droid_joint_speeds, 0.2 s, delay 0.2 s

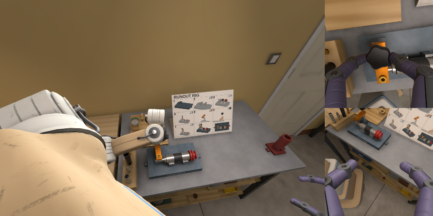R joints 57 28 -39 67 -83 8 115, 455 -117 1167, 0 80 -60, 100 -1 0, 71, tips 0 -45 146, 0 44 146. L joints 5 23 -21 102 67 -104 97, 335 393 983, 11 15 -98, 78 -63 -1, 31, tips 0 23 145, 0 -24 146. Torso joints 739. Base. Head 47 43. Camera 71 61 1614, 50 54 -68, 74 -68 0

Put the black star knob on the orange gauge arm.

[0.00, 0.00, 0.00, 0.00, 0.00, 0.00, 0.00, 0.44, 0.000, 0.000, 0.000, 0.000, 0.000, 0.000, -0.04, -0.18, 0.21, -0.10, -0.04, 0.16, -0.30, 0.87, 0.000, 0.000, 0.000, 0.000, 0.000, 0.000, 0.000, 0.000, 0.000, 0.00, 0.00, 0.00]
